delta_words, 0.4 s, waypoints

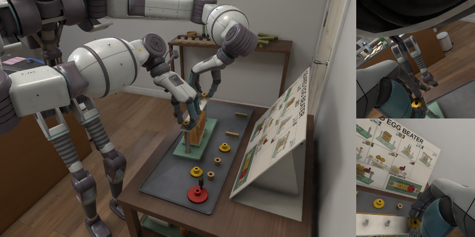R -3 454 686, 4 100 -3, 66 -5 -75, 20, tips 17 36 153, 35 76 155, 10 78 155. L 74 454 880, -5 100 2, 93 6 -35, 19, tips 26 -37 153, 33 -79 155, 8 -73 154. Base. Camera 605, -4 54 84, 100 6 0

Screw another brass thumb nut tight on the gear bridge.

R right 0 tipaway 0 open 17t503493500i499512499m499509500 L right 1 down 1 away 2 tipaway 0 open 19t495508500i500493500m501483500 B500500500
